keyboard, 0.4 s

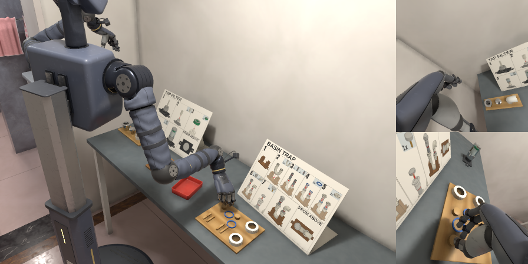R 155 947 1042, 0 100 1, 43 1 -90, 9, tips 16 33 123, 23 67 125, 6 47 124, -10 41 62, -21 40 56. L -440 455 1598, 0 100 0, -48 0 -88, 96, tips 15 12 123, 21 -106 124, 4 -106 125, -13 -107 122, -28 -104 102. Base. Camera 1001, 2 50 87, 100 -3 0

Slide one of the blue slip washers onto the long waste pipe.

R> a1 r1 w3 q1 x8 thumb 0 9 0 index 0 -6 0
